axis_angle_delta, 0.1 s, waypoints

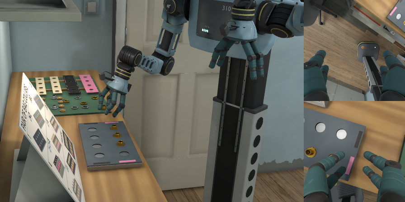R 440 -235 928, 42 -8 -91, -23 -97 -1, 37, tips 19 -27 131, 19 26 131, -19 26 131, -19 -27 131. L 431 290 1210, 0 0 -100, 0 -100 0, 112, tips 19 66 131, 19 -66 131, -19 -66 131, -19 66 131. Base. Camera 1382 870 1494, -69 -64 -34, -69 72 5

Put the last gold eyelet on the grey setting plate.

right position: -4.2 -7.2 -0.1; rotation: -0.04 0.04 -1.00 14.0; gripper: 3.7; index: 0.0 0.0 0.0; middle: 0.0 0.0 0.0; ring: 0.0 0.0 0.0
left position: 0.0 0.0 0.0; rotation: 0.60 -0.79 -0.16 0.2
base: 0.0 0.0 0.0
